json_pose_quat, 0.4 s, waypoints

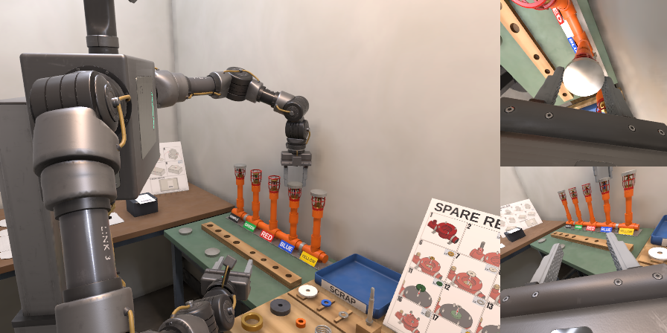R 333 -3 186, 31 95 0, 95 -31 0, 66. L 598 429 266, 0 0 -100, 99 -16 0, 58. Base. Camera 268 -837 668, 12 96 -25, 99 -12 1
{"right": {"position": [0.333, -0.003, 0.186], "rotation": [0.418, -0.570, -0.415, -0.573], "gripper": 0.066}, "left": {"position": [0.598, 0.429, 0.266], "rotation": [0.000, 0.760, 0.650, 0.002], "gripper": 0.058}, "base": [0.000, 0.000, 0.000]}

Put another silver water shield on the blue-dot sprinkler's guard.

{"right": {"position": [0.333, -0.003, 0.185], "rotation": [0.417, -0.571, -0.415, -0.573]}, "left": {"gripper": 0.071}}
